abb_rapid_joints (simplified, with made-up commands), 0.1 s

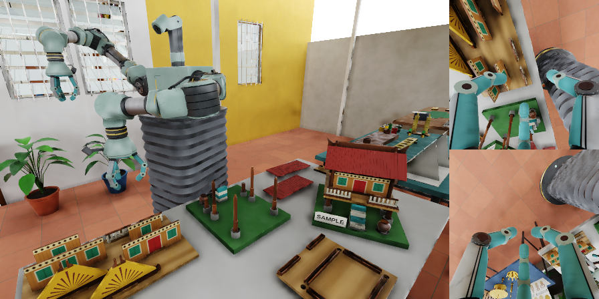R joints -13 130 21 113 -80 95 93, 375 -364 440, 0 0 -100, 0 100 0, 29, tips 0 -23 147, 20 11 147, -20 11 147. L joints 88 37 -96 113 -125 101 -50, 450 146 202, 0 -1 -100, -9 -100 1, 71, tips 0 51 146, 36 -20 143, -34 -19 141. Torso joints 435. Base. Camera 798 789 530, -77 -54 -33, -57 82 -2
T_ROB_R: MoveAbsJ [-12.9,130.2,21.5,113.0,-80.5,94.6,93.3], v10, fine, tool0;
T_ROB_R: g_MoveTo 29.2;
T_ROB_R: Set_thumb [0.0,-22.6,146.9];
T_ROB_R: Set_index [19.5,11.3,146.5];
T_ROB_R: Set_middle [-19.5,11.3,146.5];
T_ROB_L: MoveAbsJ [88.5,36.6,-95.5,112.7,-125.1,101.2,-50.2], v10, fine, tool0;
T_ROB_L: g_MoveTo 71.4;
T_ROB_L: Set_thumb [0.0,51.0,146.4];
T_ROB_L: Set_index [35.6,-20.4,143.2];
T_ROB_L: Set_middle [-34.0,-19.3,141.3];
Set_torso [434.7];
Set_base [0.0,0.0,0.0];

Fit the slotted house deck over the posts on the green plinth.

T_ROB_R: g_MoveTo 29.5;
T_ROB_R: Set_index [19.8,11.5,146.7];
T_ROB_R: Set_middle [-19.8,11.5,146.7];
T_ROB_L: MoveAbsJ [87.5,43.0,-94.7,116.6,-126.4,102.1,-42.1], v300, fine, tool0;
T_ROB_L: g_MoveTo 52.9;
T_ROB_L: Set_thumb [0.0,41.1,143.1];
T_ROB_L: Set_index [25.7,-15.0,132.6];
T_ROB_L: Set_middle [-26.8,-15.6,133.2];
Set_base [0.2,-0.1,0.0];
